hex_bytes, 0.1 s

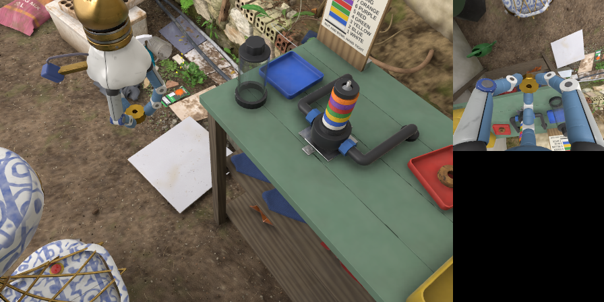R -154 459 402, 0 100 -1, 17 1 99, 25, tips 0 -19 146, 18 11 146, -19 11 146. Base. Camera 1499, 0 82 57, 100 0 0

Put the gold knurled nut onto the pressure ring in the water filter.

8007FD7CD800800800ECD800800800800800800800800800800800800
